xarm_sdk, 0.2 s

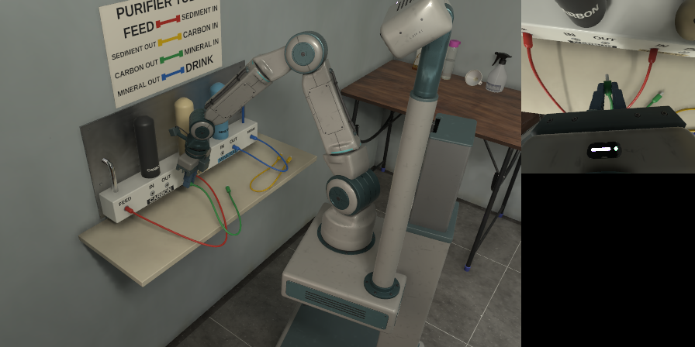R 555 44 102, 28 -1 -96, -4 -100 0, 13. Base. Camera -137 1039 928, 34 -76 -55, -91 -42 1
arm.set_servo_cartesian([555.1, 44.4, 102.2, -179.8, -16.0, -2.6])
arm.set_gripper_position(101)
base.move(0.0, 0.0, 0.0)

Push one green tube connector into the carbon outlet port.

arm.set_servo_cartesian([584.4, 49.9, 78.0, -180.1, -17.1, -12.0])
arm.set_gripper_position(0)
base.move(0.1, 0.0, 0.0)
